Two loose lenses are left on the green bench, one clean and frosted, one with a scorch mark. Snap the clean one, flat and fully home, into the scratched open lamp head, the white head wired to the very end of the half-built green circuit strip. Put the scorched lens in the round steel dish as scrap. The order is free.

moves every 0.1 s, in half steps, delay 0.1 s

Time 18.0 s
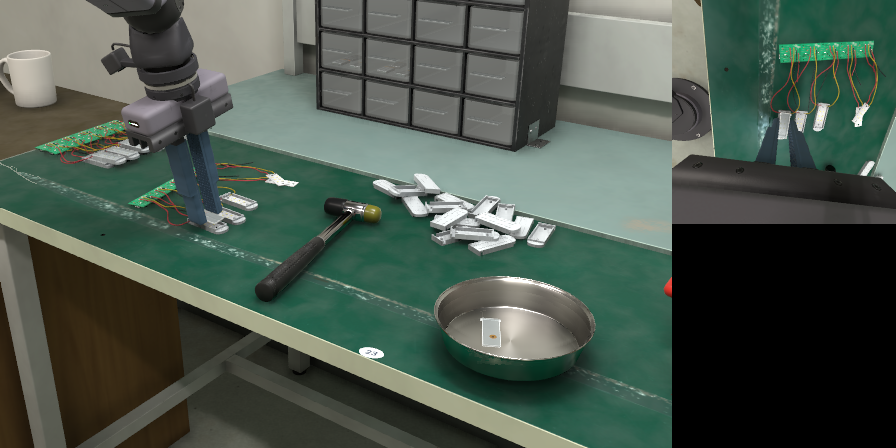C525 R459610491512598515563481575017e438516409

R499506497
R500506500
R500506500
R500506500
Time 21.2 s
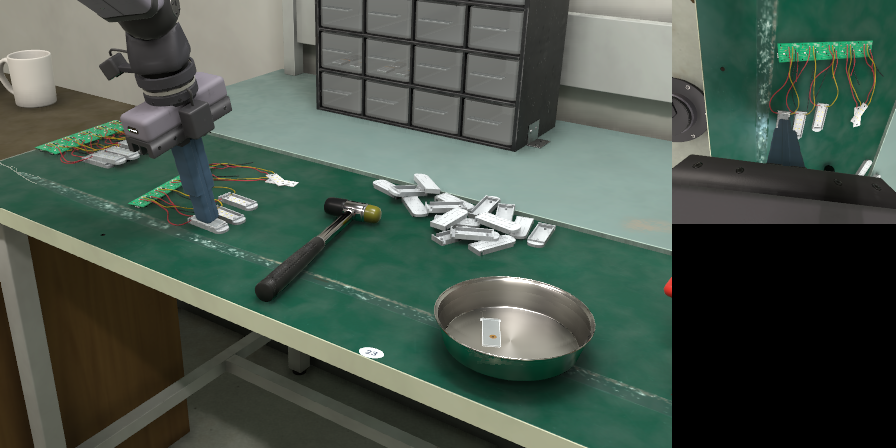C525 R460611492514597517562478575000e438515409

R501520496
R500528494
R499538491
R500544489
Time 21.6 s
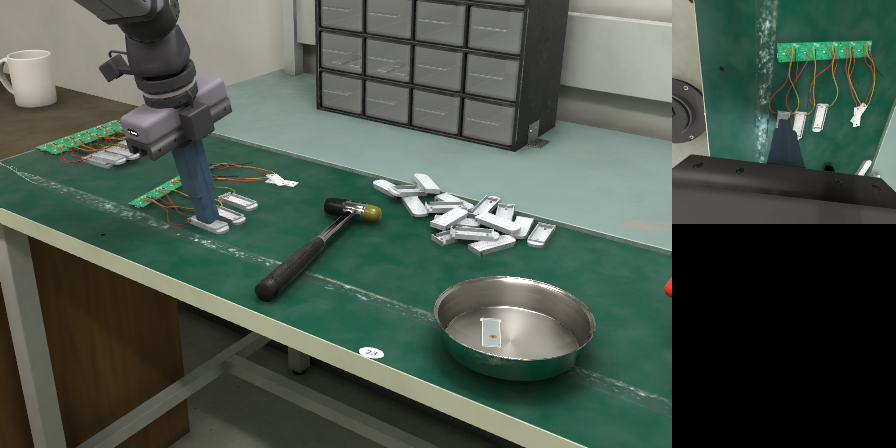C525 R460611492515597519562476574000e438515409

R498548487
R498550487
hold
hold
R497556484
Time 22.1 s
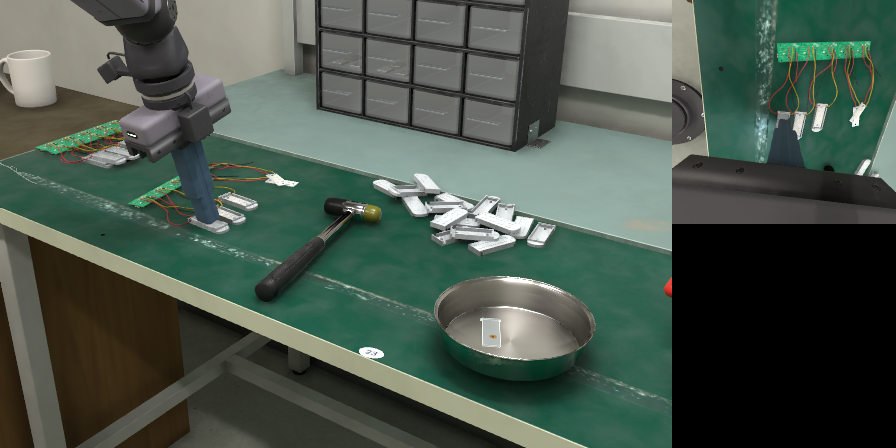C525 R460611492515597520562475574000e437515409

R497562484
R498564482
hold
R498562482
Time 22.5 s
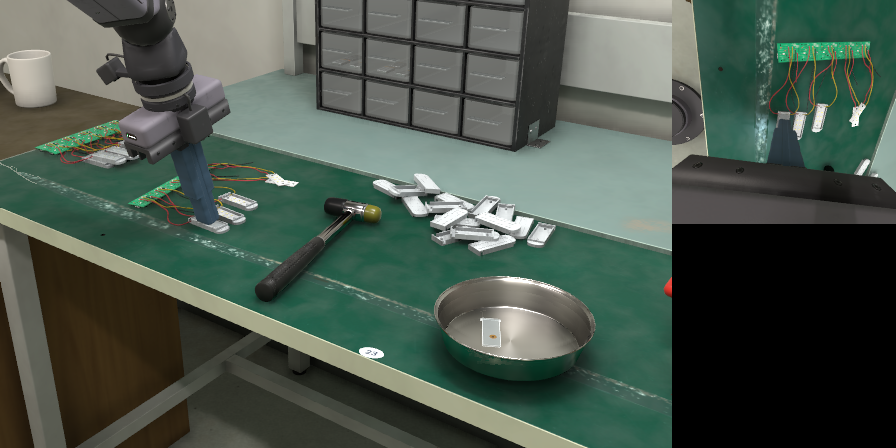C525 R460612492516597520562474574000e437515409

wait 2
R498546487
R500530489
R500514494
R501500498
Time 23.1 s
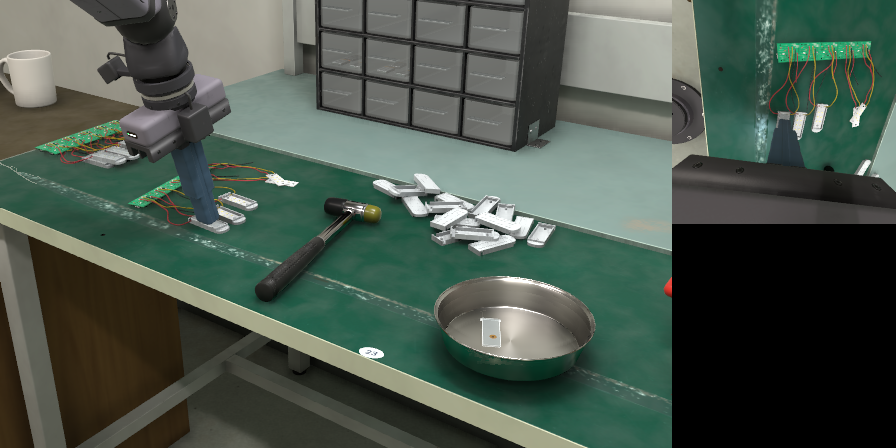C525 R460611492515597519562476574000e437515409

R503494499
R503486499500500500500
R500472500506500502500
R499462497509498503540
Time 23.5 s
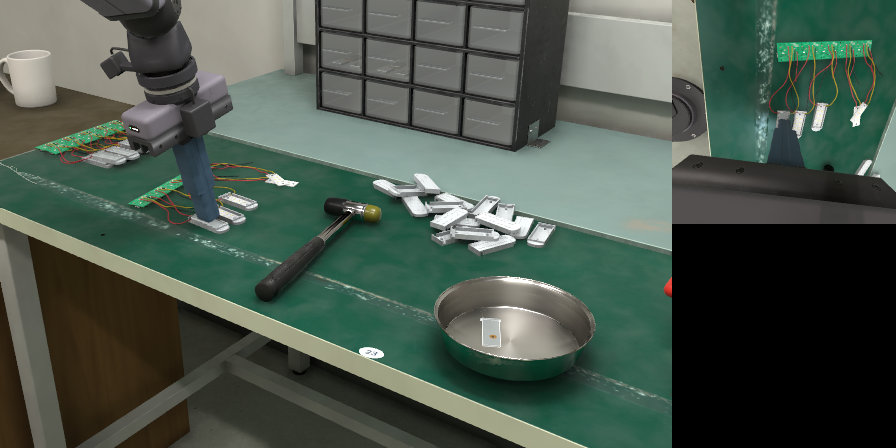C525 R460610492514597517562478575000e438514409

R498450493513496505540
R496442488519498507540
R496440482521498506540
R494444476520500503540
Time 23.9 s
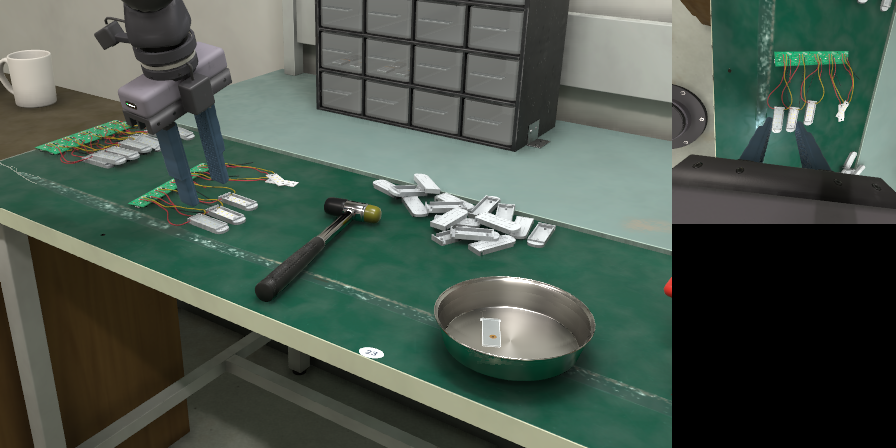C525 R460599491511595528562472573042e439494405

R494456476516500502540
R496472482513500500540
R500488489506500500516
R499498496
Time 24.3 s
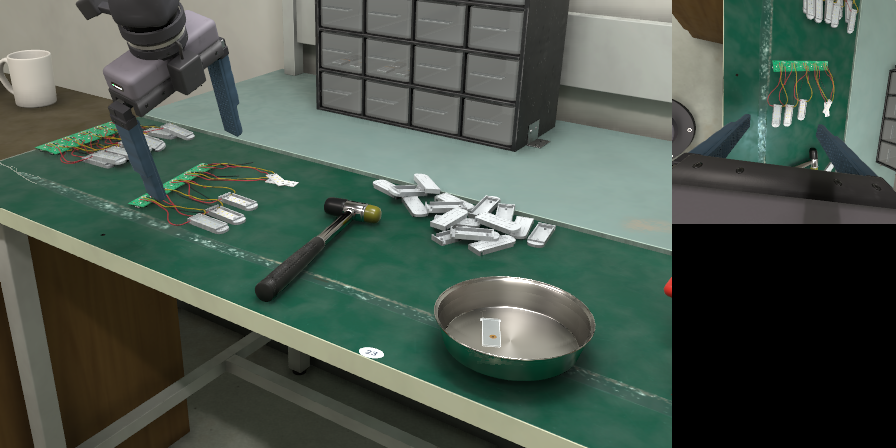C525 R459589486510591541562462569122e439478398

hold
hold
hold
hold
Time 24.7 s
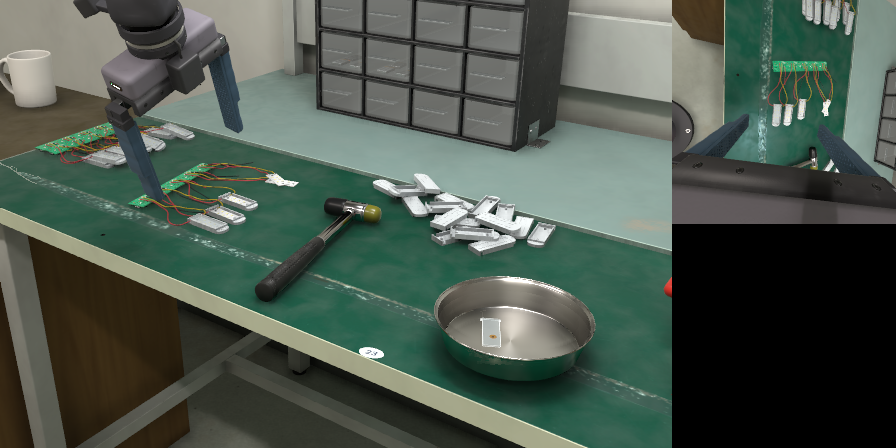C525 R459589486509591541562462569128e439477398

hold
hold
hold
hold
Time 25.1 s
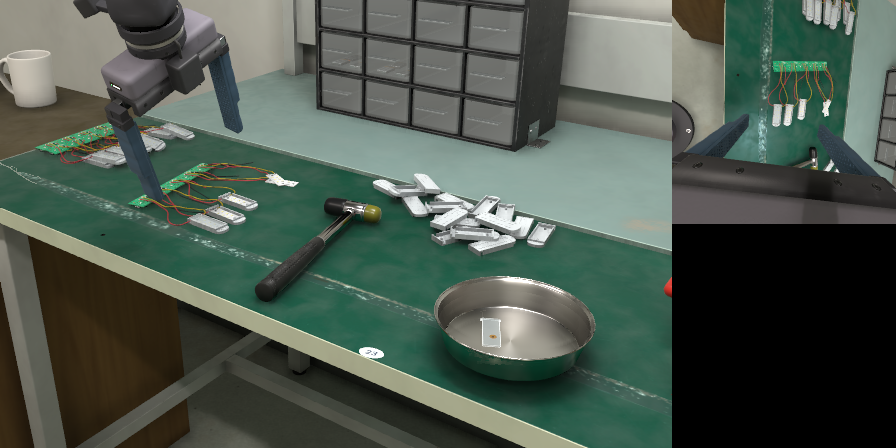C525 R459589485509591541562462569128e439477398

hold
hold
hold
hold
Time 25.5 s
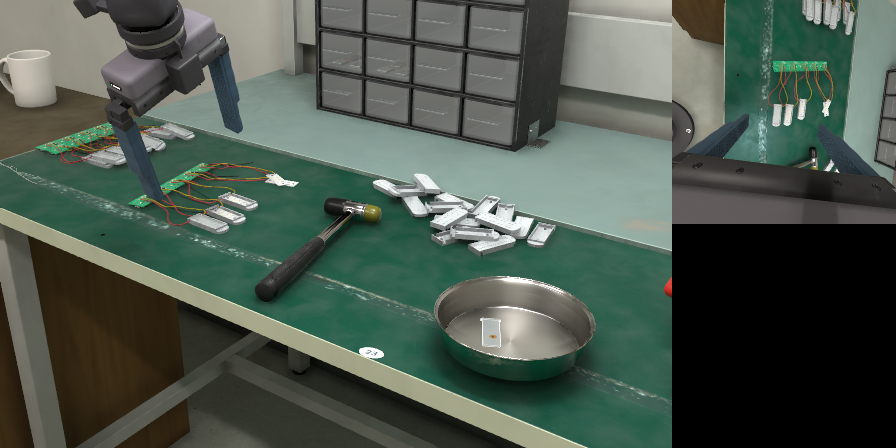C525 R459589485509591541562462569128e439477398

done
